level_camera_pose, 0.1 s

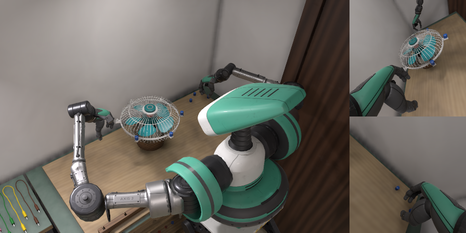R 212 1069 1390, 0 100 -1, -73 1 68, 28, tips 15 25 124, 24 68 126, 6 69 126, -10 41 66, -21 39 59. L -250 923 932, 0 100 0, -34 0 -94, 60, tips 15 -9 125, 24 -84 126, 7 -84 125, -10 -40 66, -21 -40 59. Base. Camera 1159, 2 67 75, 100 -4 0
R553767598500600499427501568028t500500500i500500500m500500500r500500500l500500500 L437731483500600500466500406060t500500500i500500500m500500500r500500500l500500500 B500500500

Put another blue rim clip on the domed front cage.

R557773607499600499419500558028
